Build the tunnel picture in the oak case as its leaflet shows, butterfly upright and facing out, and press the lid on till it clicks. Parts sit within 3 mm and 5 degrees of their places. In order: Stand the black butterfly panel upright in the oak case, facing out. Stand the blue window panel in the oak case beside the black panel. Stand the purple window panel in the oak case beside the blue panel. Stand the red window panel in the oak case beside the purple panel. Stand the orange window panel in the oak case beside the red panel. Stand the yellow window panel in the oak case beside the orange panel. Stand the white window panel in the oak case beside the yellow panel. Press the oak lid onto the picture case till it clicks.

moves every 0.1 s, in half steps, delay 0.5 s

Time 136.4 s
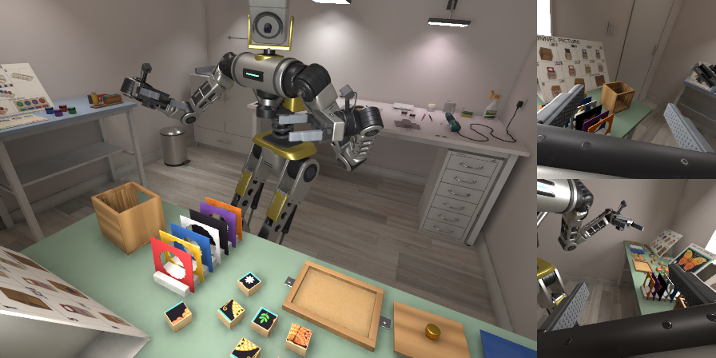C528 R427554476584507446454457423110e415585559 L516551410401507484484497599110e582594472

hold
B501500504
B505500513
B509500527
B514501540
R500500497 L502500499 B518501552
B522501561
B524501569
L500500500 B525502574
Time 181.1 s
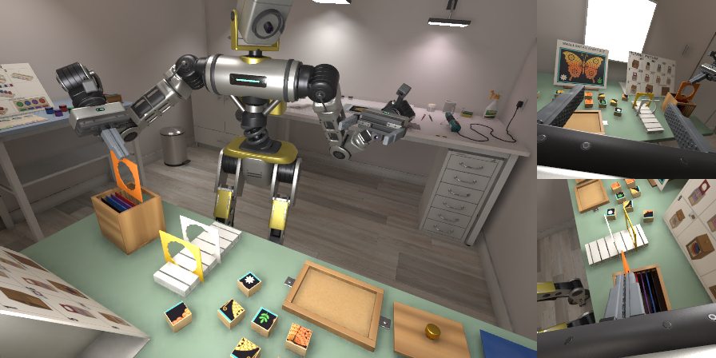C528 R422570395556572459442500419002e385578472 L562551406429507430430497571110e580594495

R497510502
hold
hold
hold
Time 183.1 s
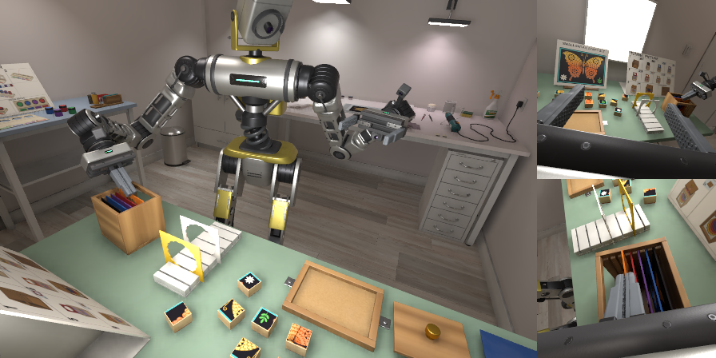C528 R421595396560568457442500419002e391588485 L562551406429507430430497571110e580594495

hold
R500496500
R505476496
R511458488
R537466466499496498500
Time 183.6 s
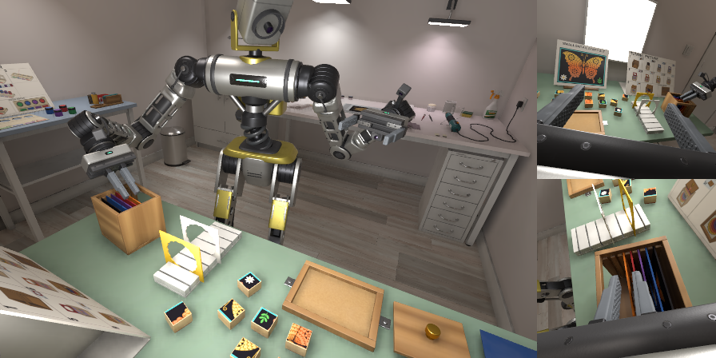C528 R421596396560567457442500419019e391588486 L562551406429507430430497571110e580594495

R565484441498492497500
R580496427498490497500
R583500424498490497500e548502416
R583502424498492497500e553500419
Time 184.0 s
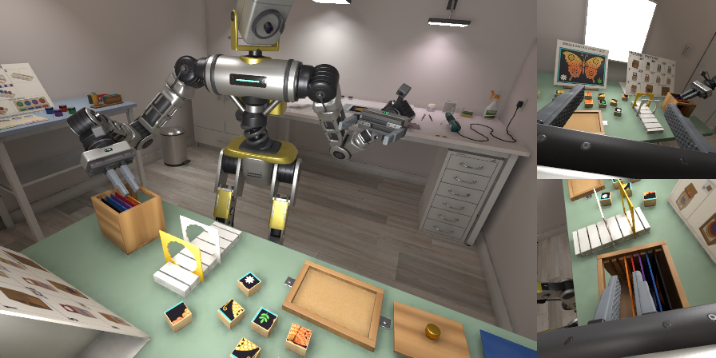C528 R422591395560567457442500419019e390587483 L562551406429507430430497571110e580594495

R583504424498492497500e554492424
R578504425498492497500e554486429
R573504432498492497500
R556506448498494497500
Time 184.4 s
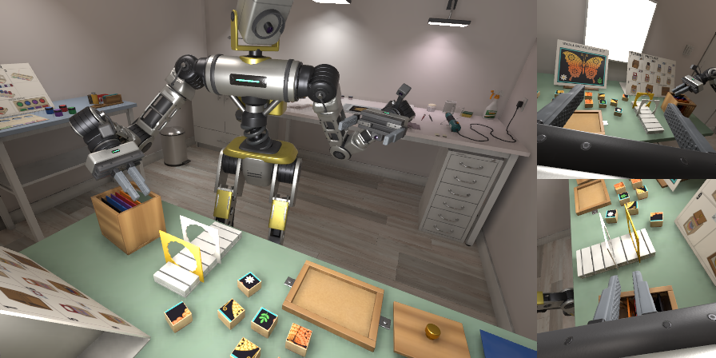C528 R435589383564566460447500415019e394587471 L562551406429507430430497571110e580594495

R535508467
R516506485497498500500
R506504495
hold
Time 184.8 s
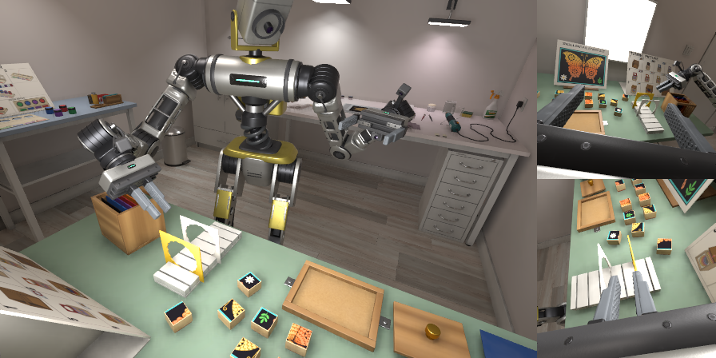C528 R453590368568563464452501412019e406585455 L562551406429507430430497571110e580594495

hold
R506514495
R515530490502502499500
R517536492
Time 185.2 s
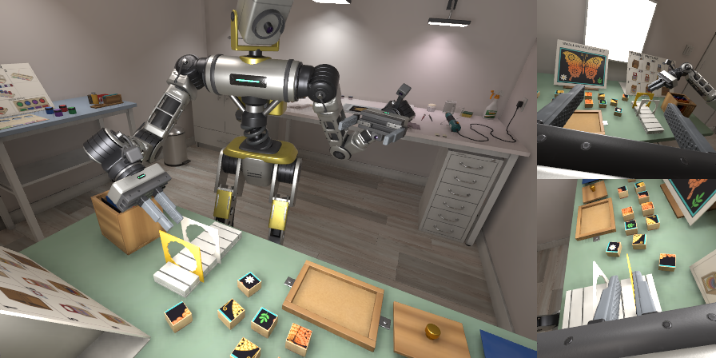C528 R460591362570562465455500411019e412582448 L562551406429507430430497571110e580594495

R512530496500500500500
R505518496
R502506499
hold
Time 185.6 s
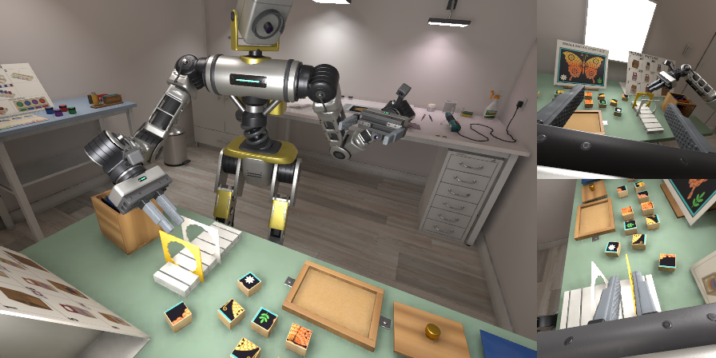C528 R461593361570562465455500411019e412583448 L562551406429507430430497571110e580594495

hold
R498500501500500500482
hold
R500500500
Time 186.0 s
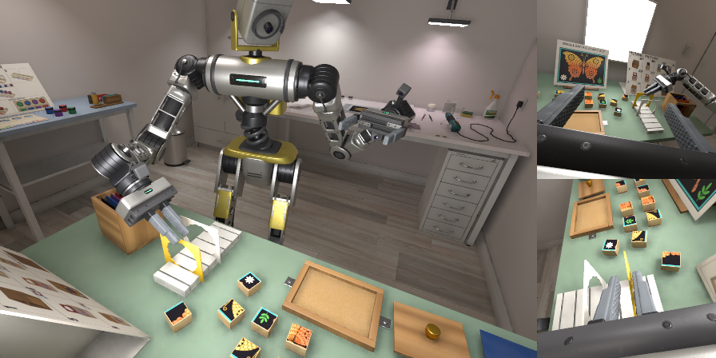C528 R463598360570562465455500411019e415584448 L562551406429507430430497571110e580594495

hold
R500496500
R500476500
R500452500
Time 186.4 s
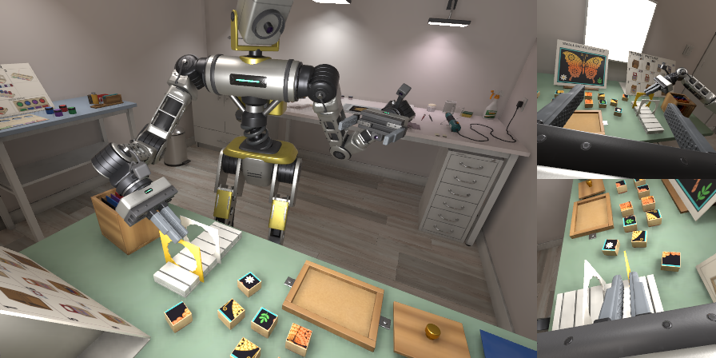C528 R463598360570562465455500411002e414584448 L562551406429507430430497571110e580594495

R499426498e497478480
R499406498e496468473
R502394499e495460468
R498394504e492456468
R481412521500502500500
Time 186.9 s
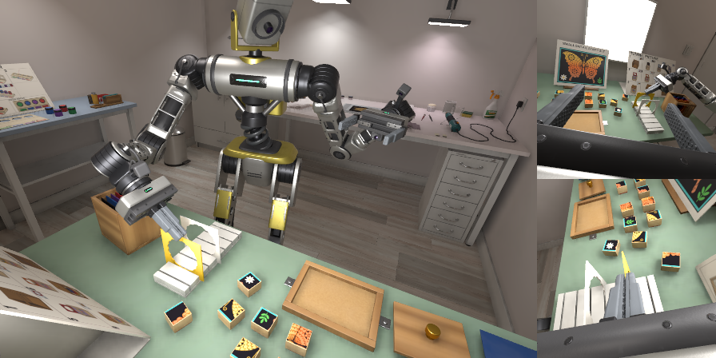C528 R463596360570562465455500411002e414584448 L562551406429507430430497571110e580594495

R458436541501504502500
R438468560502506503500
R429492572502508503500
R426506577501508502500e451530564
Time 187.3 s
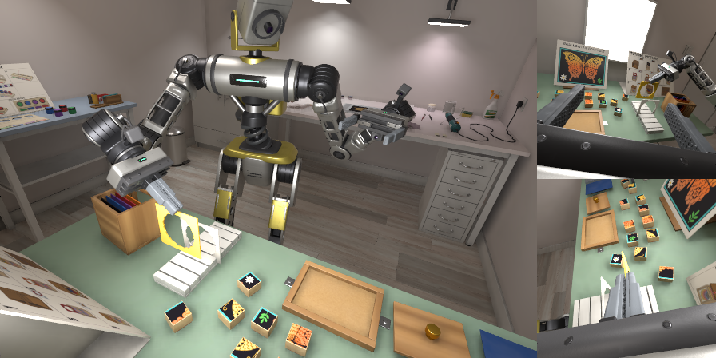C528 R463575360570562464454500411002e413575441 L562551406429507430430497571110e580594495

R423506577501508502500e454528567
R421508578502508503500e454520570
R423508577502508503500e455514572
R428506573504508502500e456508573
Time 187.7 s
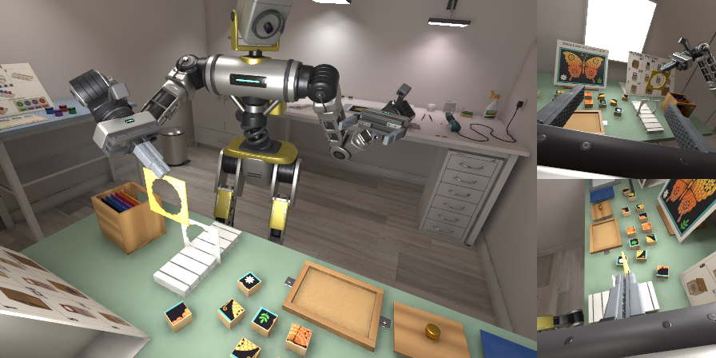C528 R455563368568563463452500412002e406573443 L562551406429507430430497571110e580594495

R435508567504506502500e448492579
R455514546501504502500e458490566
R474518526501502502500
R490514510
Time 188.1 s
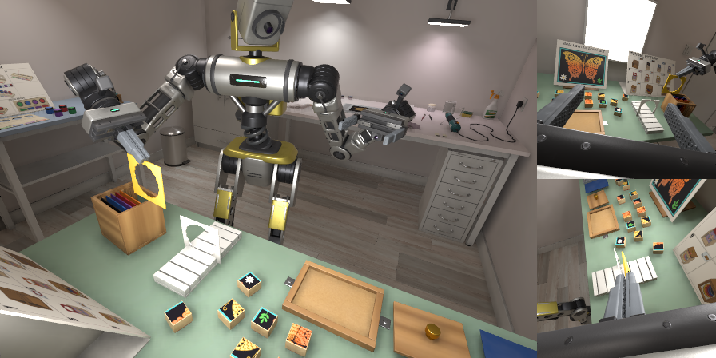C528 R436564386563565458445500416002e393580461 L562551406429507430430497571110e580594495

hold
hold
hold
R502502499
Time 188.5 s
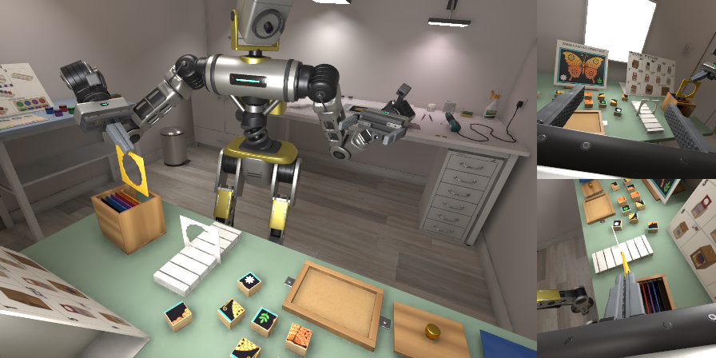C528 R424566398561566456442500419002e385579475 L562551406429507430430497571110e580594495

R502508499
R502512499
R502512499
R503510498
R502510499
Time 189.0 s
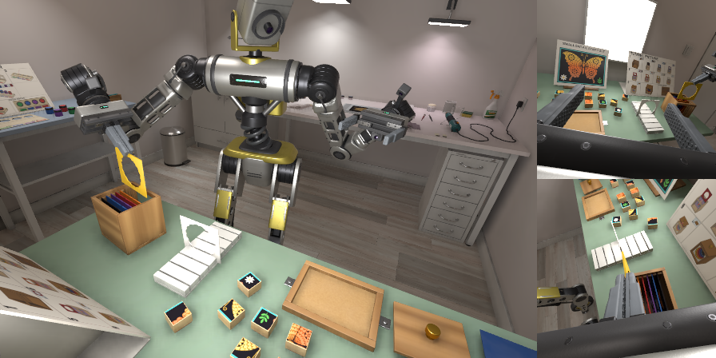C528 R424567398560567457442500419002e385579475 L562551406429507430430497571110e580594495

R500512500
R498512501
R497510502499500498500
R497512502498500497500
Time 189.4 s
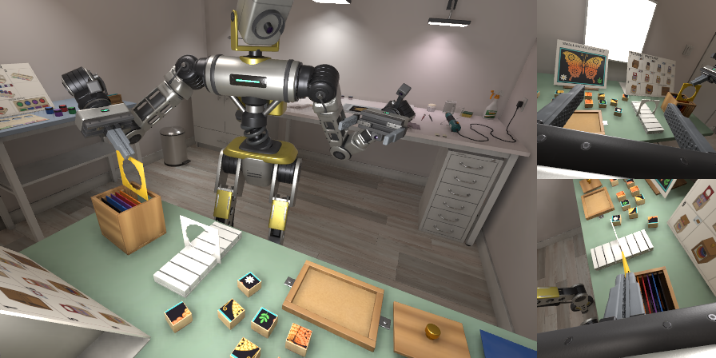C528 R424569398561567457442500419002e385580476 L562551406429507430430497571110e580594495

R497508502
R498504501
hold
hold
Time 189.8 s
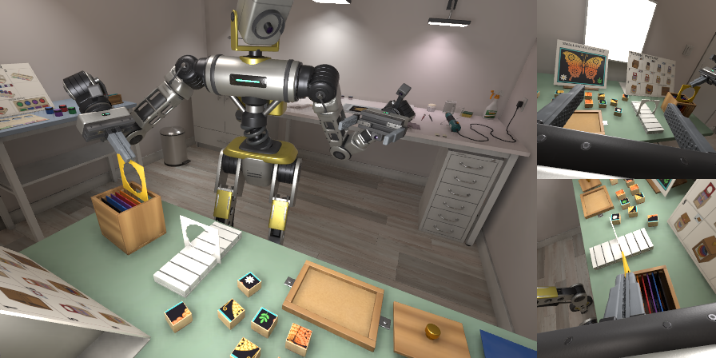C528 R424572398561567457442500419002e386581477 L562551406429507430430497571110e580594495

R498510501498500497500
R494522502496500495500
R495532504496500495500
R498540501
R500552500
